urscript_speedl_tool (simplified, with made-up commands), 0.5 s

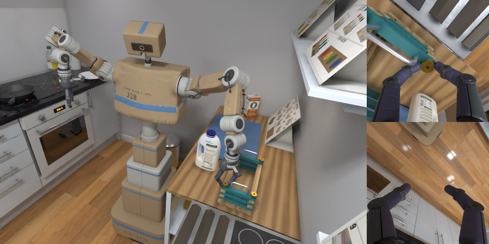R -558 506 1016, 0 100 0, 32 0 -95, 62, tips 0 -40 146, 0 39 147. L 243 709 696, 0 100 0, -96 0 -29, 22, tips 0 19 146, 0 -19 147. Base. Camera 837, 4 50 87, 100 -7 0

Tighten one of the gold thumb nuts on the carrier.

right: speedl(in_tool([0.000, 0.000, 0.000, 0.00, 0.00, 0.00]), a=5)
right: rq_move(130)
right: set_thumb([0.000, 0.000, 0.000])
right: set_index([0.000, 0.000, 0.000])
left: speedl(in_tool([-0.001, -0.001, 0.000, 0.02, 0.00, -2.18]), a=5)
left: rq_move(197)
left: set_thumb([0.000, 0.005, 0.000])
left: set_index([0.000, -0.005, 0.000])
set_base([0.000, 0.000, 0.000])
